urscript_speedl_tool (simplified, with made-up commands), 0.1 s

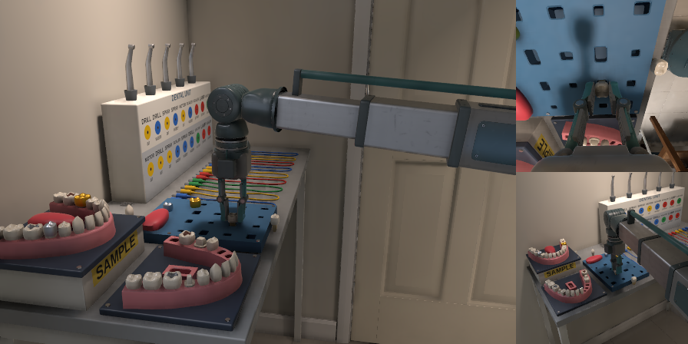R -55 343 820, 0 100 0, 98 0 -20, 21. Base. Camera 1241, 0 30 96, 100 1 0

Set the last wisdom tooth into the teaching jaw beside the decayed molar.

speedl(in_tool([-0.041, -0.027, -0.133, 0.00, 0.00, -0.65]), a=5)
rq_move(201)
set_base([0.000, 0.000, 0.00])
